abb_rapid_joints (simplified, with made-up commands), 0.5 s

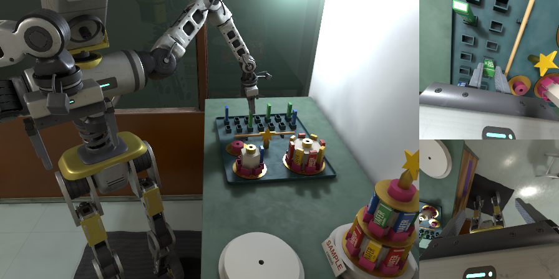R joints 126 32 -96 99 -58 98 -113, 389 -108 1220, 0 0 -100, 0 -100 0, 110. L joints 26 129 -99 103 -40 23 -1, 54 636 931, 7 12 -99, 86 -51 0, 26. Torso joints 470. Base. Camera 887 -159 1525, -69 47 -55, 57 82 -2
T_ROB_R: MoveAbsJ [126.0,32.0,-96.3,98.7,-57.8,98.3,-112.6], v10, fine, tool0;
T_ROB_R: g_MoveTo 110.0;
T_ROB_L: MoveAbsJ [26.3,129.4,-99.0,102.6,-39.9,22.7,-0.9], v10, fine, tool0;
T_ROB_L: g_MoveTo 25.6;
Set_torso [469.7];
Set_base [0.0,0.0,0.0];

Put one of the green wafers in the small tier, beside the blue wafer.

T_ROB_L: MoveAbsJ [19.7,140.9,-83.2,114.7,-42.9,28.2,-1.4], v300, fine, tool0;
T_ROB_L: g_MoveTo 22.7;
